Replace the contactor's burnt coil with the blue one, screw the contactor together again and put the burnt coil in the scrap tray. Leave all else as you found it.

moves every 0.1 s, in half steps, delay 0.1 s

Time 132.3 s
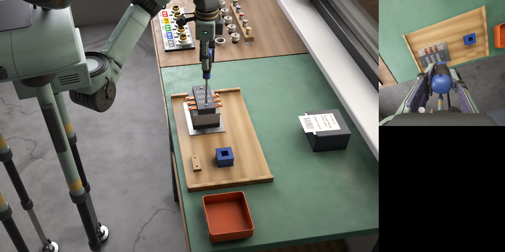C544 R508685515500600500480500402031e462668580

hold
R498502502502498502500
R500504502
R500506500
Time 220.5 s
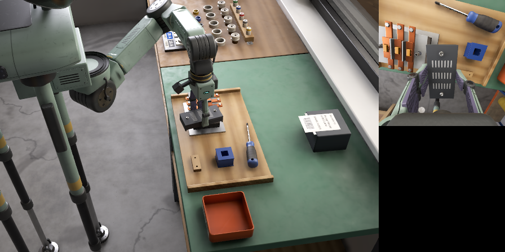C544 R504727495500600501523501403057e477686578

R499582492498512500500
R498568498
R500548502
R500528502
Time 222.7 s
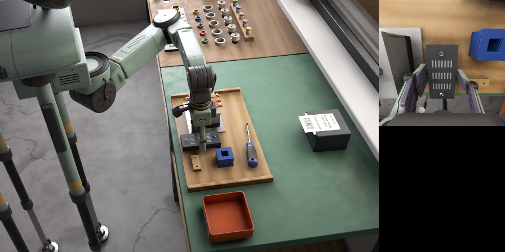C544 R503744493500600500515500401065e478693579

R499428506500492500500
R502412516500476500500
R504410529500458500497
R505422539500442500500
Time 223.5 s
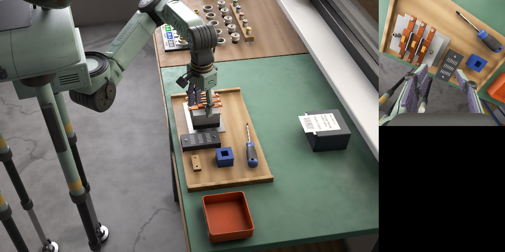C544 R505718504500600500564500423062e466677583

R506494551500426500500
R506500551500426500500e459500523
R506504551500426500500e465506520
R506508547500432500500
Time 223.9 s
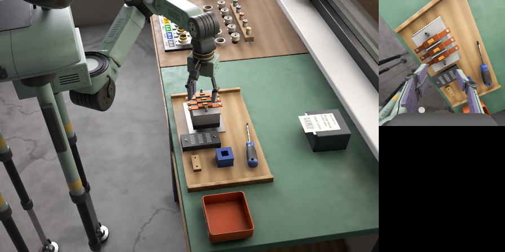C544 R506716516500600500597500474062e454674588

R505508539500442500500
R503506527500458500500e479496507
R502506516500474500500e493508507
R501504508e502508502
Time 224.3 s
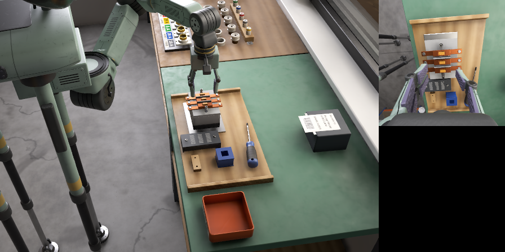C544 R507718523500600500600500509062e449673590

Re502504500
hold
hold
R502512500
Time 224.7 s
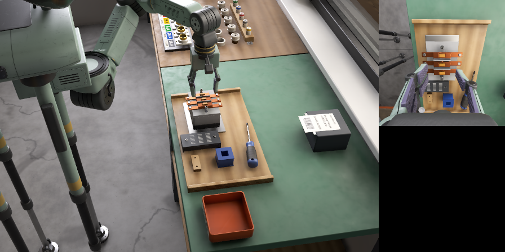C544 R507718524500600500599500514062e449674590

R502524500
R500540498
R498548498
R500542500
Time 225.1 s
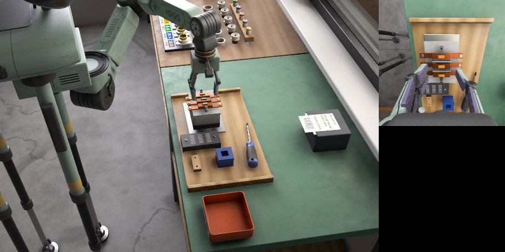C544 R507724523500600500599500514062e449677592

R500528500
R500512500
R500504500
hold
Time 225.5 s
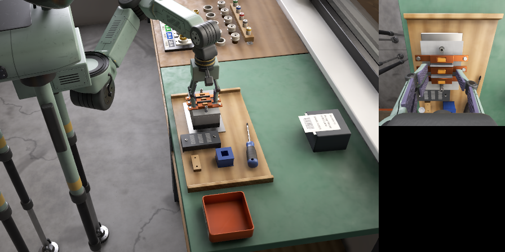C544 R507729523500600500599500514062e449678592

R500500500500500500478
hold
hold
hold
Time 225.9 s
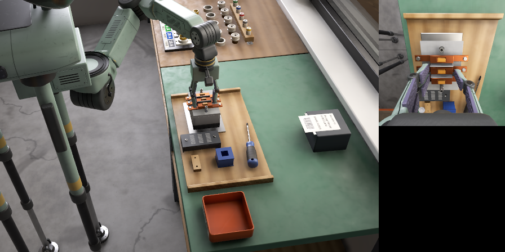C544 R507729523500600500599500514052e449678592

hold
hold
hold
R500500500500500500490
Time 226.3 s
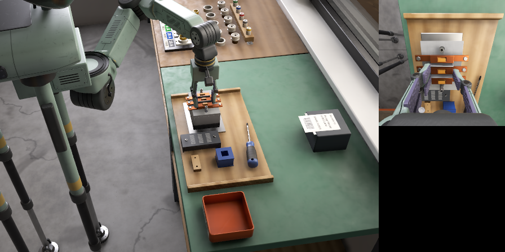C544 R507729523500600500599500514047e449678592

hold
hold
hold
hold
R500488500
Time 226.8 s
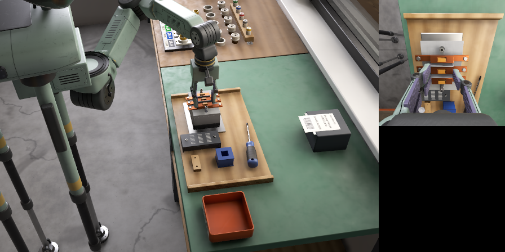C544 R507729523500600500599500514047e449678592

R500472500
R500442500
R500418500
R500406500
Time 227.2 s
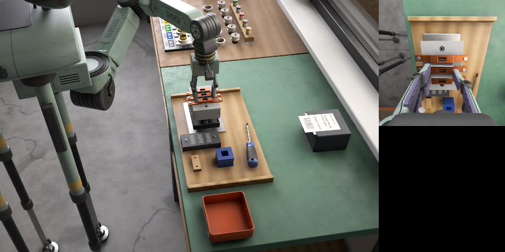C544 R507722523500600500599500514047e449676591

R504414502
R517434506
R535462512502498500500
R560496522
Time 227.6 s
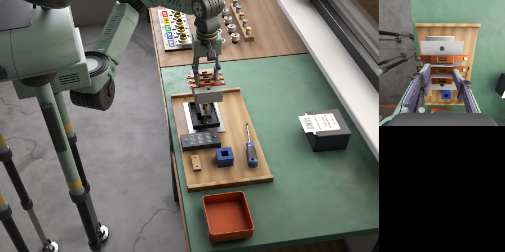C544 R510706524500600500599500514047e449670588

R579522530
R581548530
R577568528500498498500
R562584522
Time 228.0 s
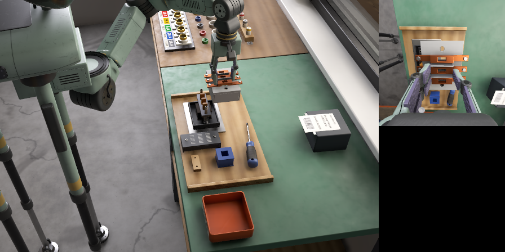C544 R527715531499600500599501515047e459674586

R544592518
R525586511
R511570505
R504544501
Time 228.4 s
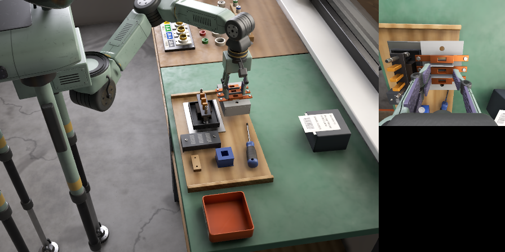C544 R534730533500600500599500516047e462681587

R500528500
R500510500
R498502500
hold
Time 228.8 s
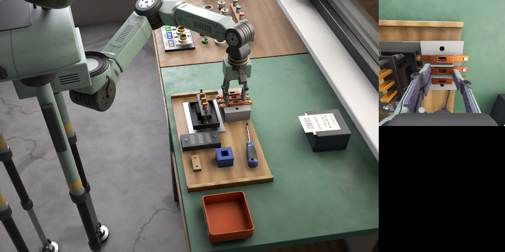C544 R534736533500600500599500516047e463685588

hold
R498500500500500500510
R498500500500500500508
hold
hold
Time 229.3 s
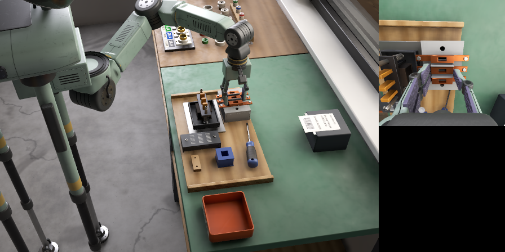C544 R534736533500600500599500516055e463685588

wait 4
R500486500
R500470498
R490446497
R475434493500500500486
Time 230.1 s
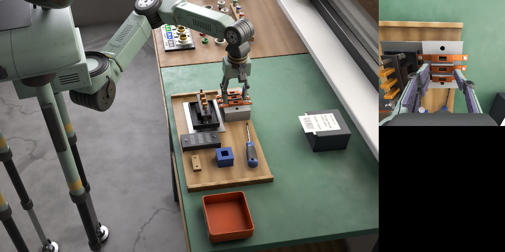C544 R534733533500600500599500516056e462683588

R444442483
R417462473500502500500
R403482469
R405496472
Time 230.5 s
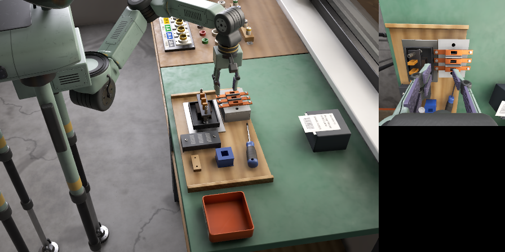C544 R523722530500600500599499515044e456677589

R430504479
R457506486
R479506493
hold
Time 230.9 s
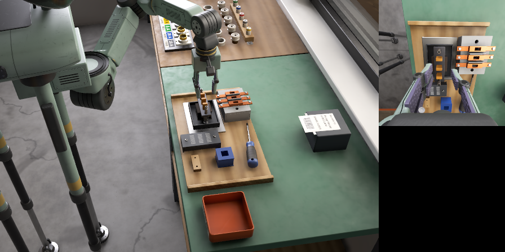C544 R508721526501600501599499515042e448676592

hold
Re498494498
hold
R500500500500502500500
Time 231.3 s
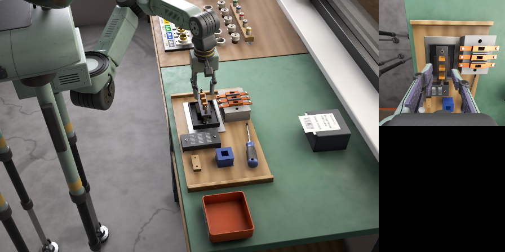C544 R507722525500600500599500515042e448676592

hold
hold
R500512500
R500526500
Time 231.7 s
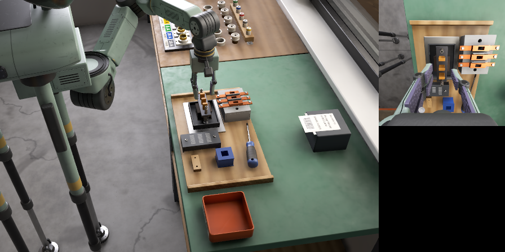C544 R507722525500600500599500514042e448676592

R500544500
R500554500
R500546500
R500532500
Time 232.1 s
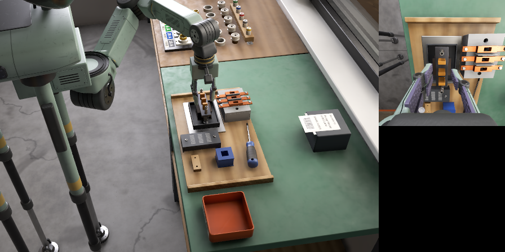C544 R507730525500600501599500514042e448679593

R500514500
hold
hold
R500500500500500500486
hold
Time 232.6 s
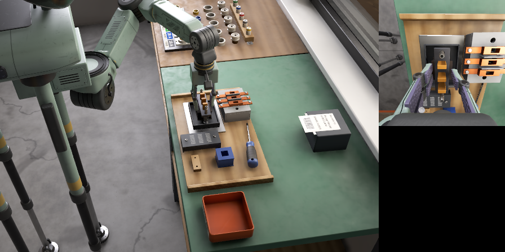C544 R507734525500600500599500514042e449681594

hold
hold
hold
hold
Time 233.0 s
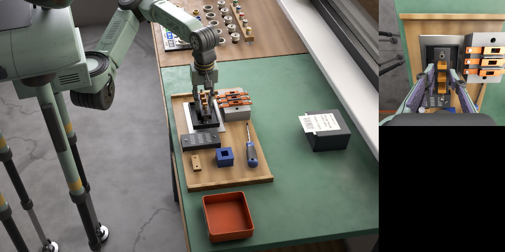C544 R507734525500600500599500514032e449681594

R500500500500500500495
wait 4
R500486500
R500472500
R500450500
R500434500
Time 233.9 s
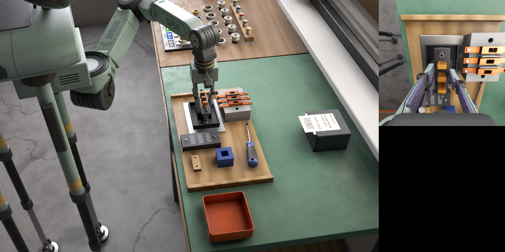C544 R507732525500600500599500514031e448680593

R505440495
R512456487
R528480471
R545494451
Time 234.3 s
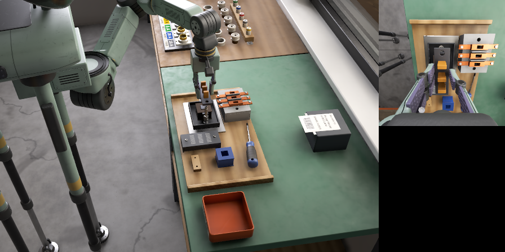C544 R509720524500600500599500514031e451674589

R559512435e590516461
R566526426e598528456
R568544426
R565554430
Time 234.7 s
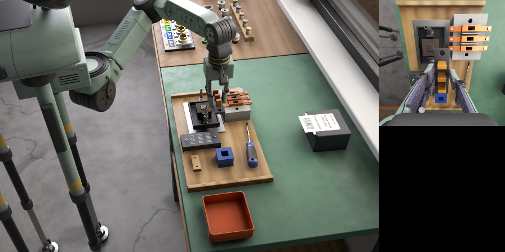C544 R519722512499600501599501514031e466676583

R554572442498498498500
R540582455
R526580473
R514570486
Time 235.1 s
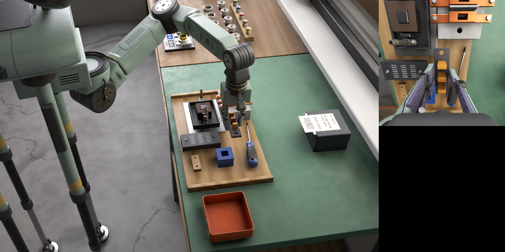C544 R531736499499600500599501515031e480681574

R504548497
R500530500
R498512502
hold
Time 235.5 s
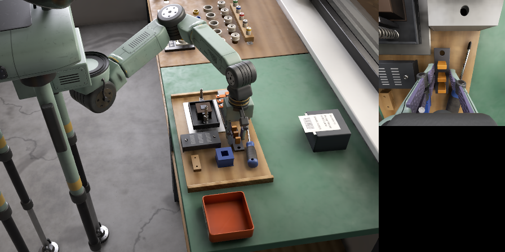C544 R532748497500600500599500515032e483686573

hold
R500500500
R500502500500500500510
R500500500500500500508
hold
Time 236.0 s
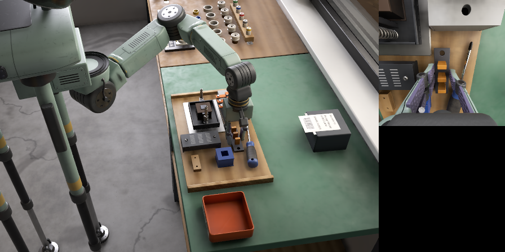C544 R532748497500600500599500515032e482686573

hold
hold
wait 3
R500488500
R500474500
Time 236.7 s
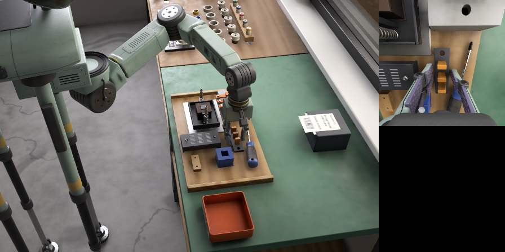C544 R532748498500600500599500515040e482686573

R498450502
R495428505
R486410516
R474408529500500500526
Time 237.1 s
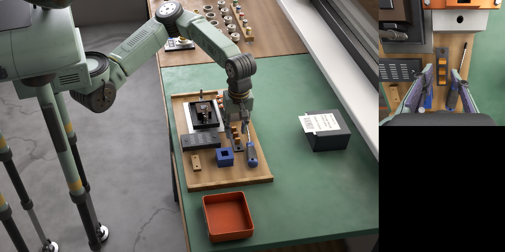C544 R532736498500600500599500515040e479680573

R458422545
R446442562
R436468573
R430488578
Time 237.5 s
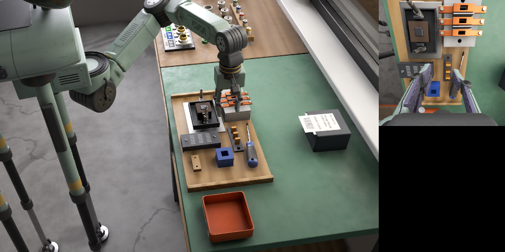C544 R522721509501600500599499515056e466676582

R435506570
R442516563
R460516545
R474512529
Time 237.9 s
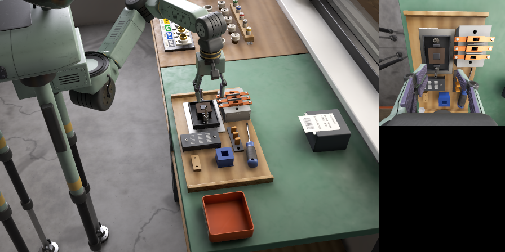C544 R511721521501600500599499515066e454679590

R488508513
hold
hold
hold
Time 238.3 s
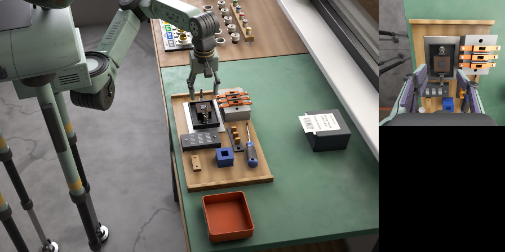C544 R507723525500600500599500515066e450681593

R500510500
R500522500502502500500
R500542500
R500556500
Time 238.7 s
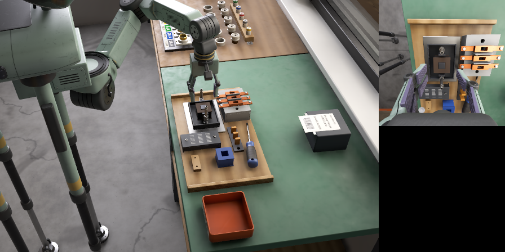C544 R507726525500600501599500514066e450681593

R502560500
R500556500
R500540498
R500526500
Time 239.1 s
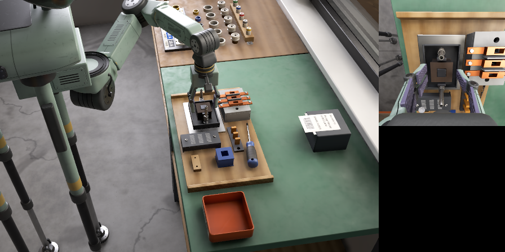C544 R507738525500600501599500514066e451686595

R500512500
hold
hold
R500500500500500500480
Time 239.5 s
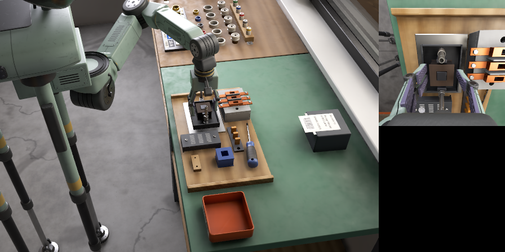C544 R507740525500600501599500514066e451688595

hold
hold
hold
hold
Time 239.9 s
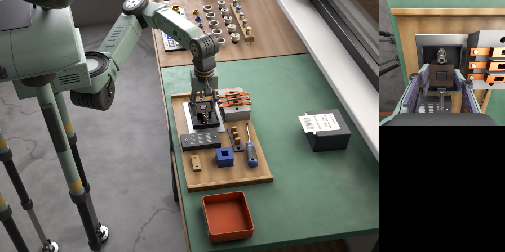C544 R507740525500600501599500514050e451688595

hold
hold
R500498500500500500495
hold
hold
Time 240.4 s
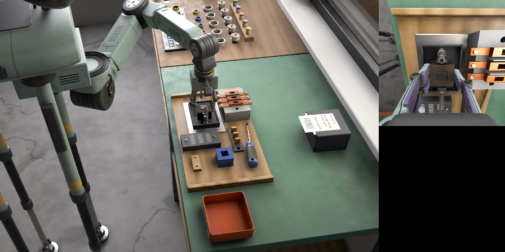C544 R507740525500600501599500514049e451688595

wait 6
R500486500
R500470500
R500444500
R500422500
